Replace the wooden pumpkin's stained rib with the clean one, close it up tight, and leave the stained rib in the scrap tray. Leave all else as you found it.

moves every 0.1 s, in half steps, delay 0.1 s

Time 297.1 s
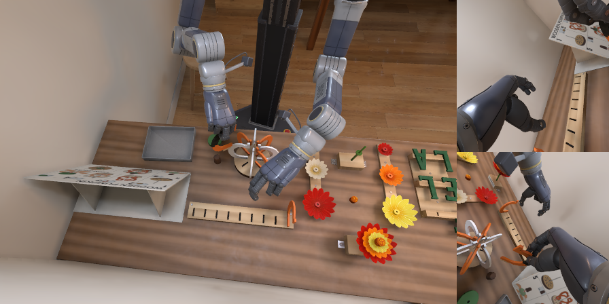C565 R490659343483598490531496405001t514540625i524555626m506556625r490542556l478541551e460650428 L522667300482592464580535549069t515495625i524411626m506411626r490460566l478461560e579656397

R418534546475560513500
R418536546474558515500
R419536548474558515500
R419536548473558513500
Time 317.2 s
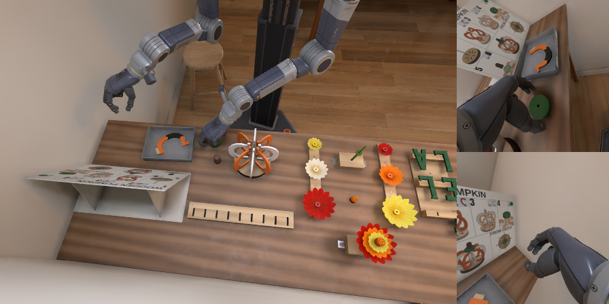C565 R406667372476593473409469474021t516529624i523565626m507564625r490540566l479540559e478659457 L479721370500600500590500545075t515498624i524408626m506408625r490459566l479461560e573659414

L501514502
hold
L504500502
hold
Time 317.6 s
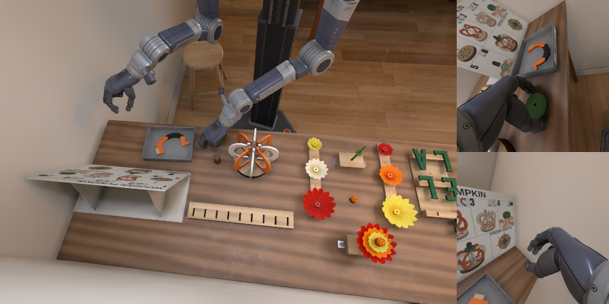C565 R406667372476593473409469474021t516529624i523565626m507564625r490540566l479540559e478659457 L479724370500600500590500545075t515498624i524408626m506408625r490459566l479461560e572659414

Lt500496500i500503500m500504500
Lt500495500i500504500m500505500
Lt500495500m500505500
Lt500495500i500504500m500505500
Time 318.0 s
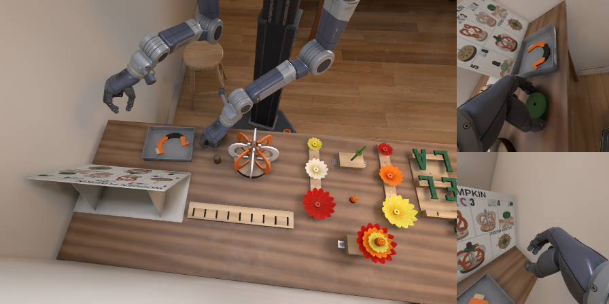C565 R406667372476593473409469474021t516529624i523565626m507564625r490540566l479540559e478659457 L479724371500600500589500545068t515495624i524411626m506412625r490459566l479461560e572659414

Lt500496500i500504500m500505500
Lt500496500i500504500m500505500
Lt500496500i500504500m500505500
Lt500496500i500504500m500505500
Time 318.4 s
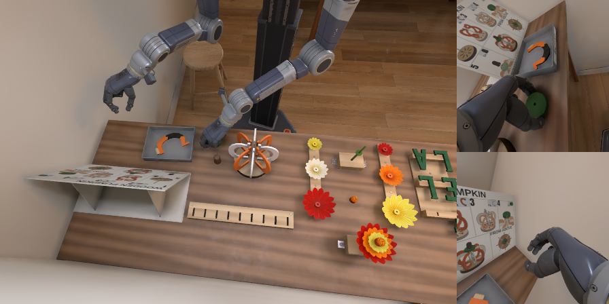C565 R406667372476593473409469474021t516529624i523565626m507564625r490540566l479540559e478659457 L479724371500600500589500545057t515489624i524416626m506418625r490459566l479461560e572659414

Lt500496500i500505500m500505500
Lt500501500i500505500m499500500
Lt500493499i499502499m500503499
Lt501478497i499508499m500509498r500500498l500500498
Lt503465493i498514498m500515496r500500497l501500497
Lt503464491i498517497m500517495
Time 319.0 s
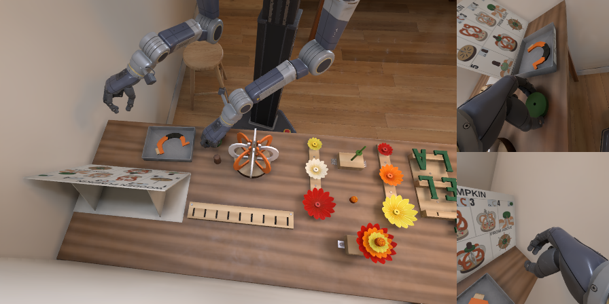C565 R406667372476593473409469474021t516529624i523565626m507564625r490540566l479540559e478659457 L479724371500600500589500545053t515487624i524419625m506420625r490459565l479461559e572659414

L500494500t503464491i498520497m500519495r500500497l501499497
L500472500t503464490r500500497
L503446501l500500498
L509428499499500503500r500500497l500500498
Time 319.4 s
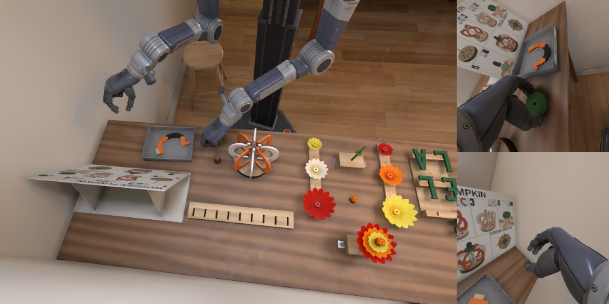C565 R406667372476593473409469474021t516529624i523565626m507564625r490540566l479540559e478659457 L479722370500600500589500545051t515486624i524420625m506421625r490459561l479460555e573659414

L516418492496498505500
L537412481492496510500r500499497l500499498
L559408469489494516500
L569408463489494519500
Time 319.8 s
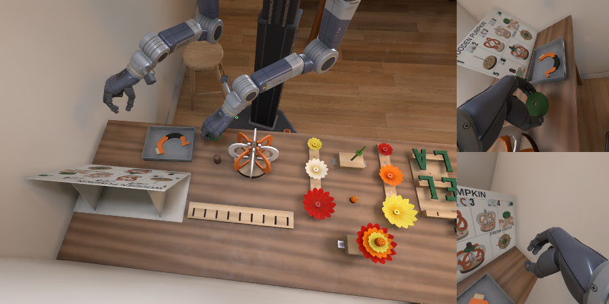C565 R406667372476593473409469474021t516529624i523565626m507564625r490540566l479540559e478659457 L485702367494600496588507546050t515486624i524420625m507421625r491459558l479460553e581660420

L574410460488494518500r499499499l500499498
L576418456494492509500
L578426452503492498500
L578438447512492485500
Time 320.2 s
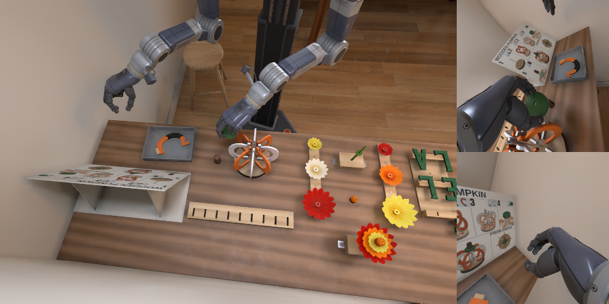C565 R406667372476593473409469474021t516529624i523565626m507564625r490540566l479540559e478659457 L499685359485598488585519550050t515486624i524420625m507421625r490458557l478459551e586659425

L576454448515492479500r500499499
L559486459514494481500
L540516474510496486500
L521534489506498491500
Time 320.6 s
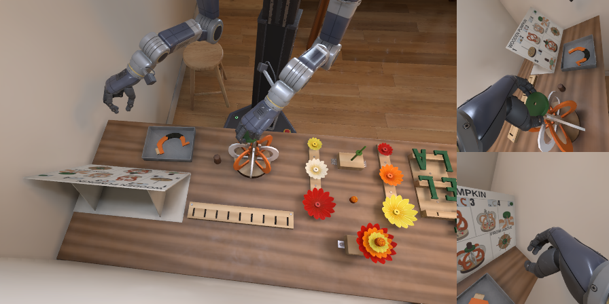C565 R406667372476593473409469474021t516529624i523565626m507564625r490540566l479540559e477659457 L515675349497600497583504555050t515486624i524420625m507421625r490457556l478458551e580659419

L508538497
L503526501
L501508502
hold
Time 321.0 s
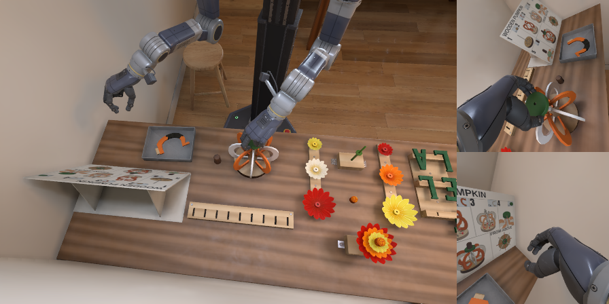C565 R406667372476593473409469474021t516529624i523565626m507564625r490540566l479540559e478659457 L518682347500600500583500556050t515486624i524420625m507421625r490457556l478458551e580659419

hold
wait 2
L499500503
hold
hold
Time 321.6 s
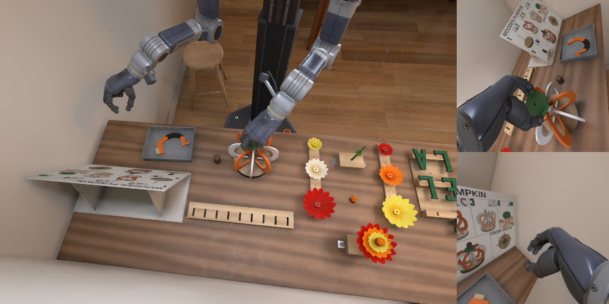C565 R406667372476593473409469474021t516529624i523565626m507564625r490540566l479540559e478659457 L517683347500600500583500556050t515486624i524420625m507421625r490457556l478458551e580659420

L501498502
hold
hold
L503500501
L503502498
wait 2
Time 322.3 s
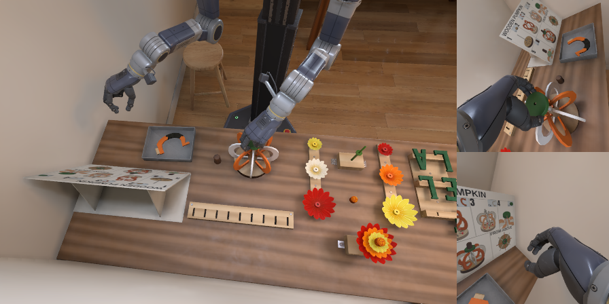C565 R406667372476593473409469474021t516529624i523565626m507564625r490540566l479540559e478659457 L518683347500600500583500556050t515486624i524420625m507421625r490457556l478458551e580659419

L501500502
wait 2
L501500502
L501502502
L501506502
L503510501
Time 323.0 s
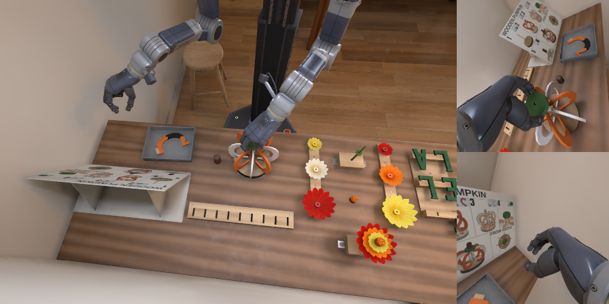C565 R406667372476593473409469474021t516529624i523565626m507564625r490540566l479540559e478659457 L517684347500600500583500556050t515486624i524420625m507421625r490457556l478458551e580659419

L503510501
L501512502
L501510502
L501510502
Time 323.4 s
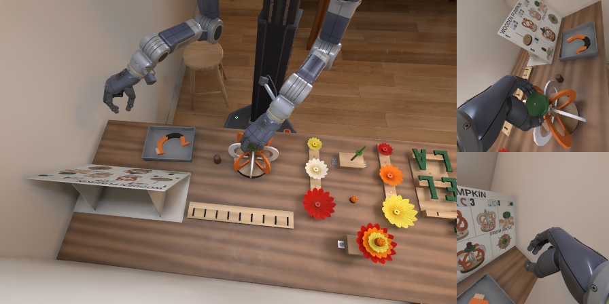C565 R406667372476593473409469474021t516529624i523565626m507564625r490540566l479540559e478659457 L518686347501600500583499556050t515486624i524420625m507421625r490457556l478458551e580660420

L501510502
L501510502
L501510502
hold
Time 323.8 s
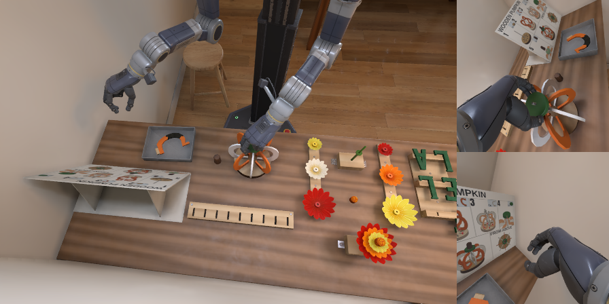C565 R406667372476593473409469474021t516529624i523565626m507564625r490540566l479540559e478659457 L517689347500600500583500556051t515486624i524420625m507421625r490457556l478458551e581660421

Lt504463490
hold
hold
L501500502
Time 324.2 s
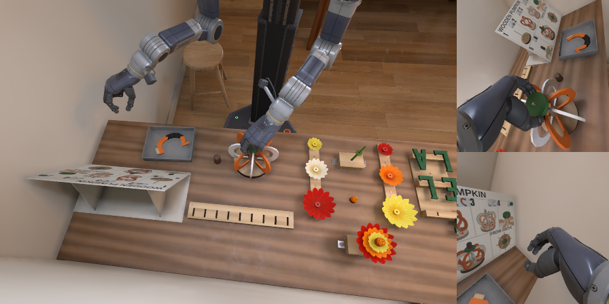C565 R406667372476593473409469474021t516529624i523565626m507564625r490540566l479540559e478659457 L517689347500600500583500556051t515486624i524420625m507421625r490457556l478458551e581660421

hold
hold
hold
L501498502
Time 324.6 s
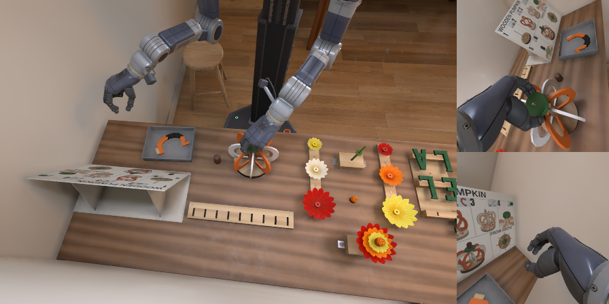C565 R406667372476593473409469474021t516529624i523565626m507564625r490540566l479540559e478659457 L517689347501600500583499556051t515486624i524420625m507421625r490457556l478458551e581660421

hold
hold
L501500502
R504500502t499498500i500502500m500503500 Lt503468492i499516497m499515496
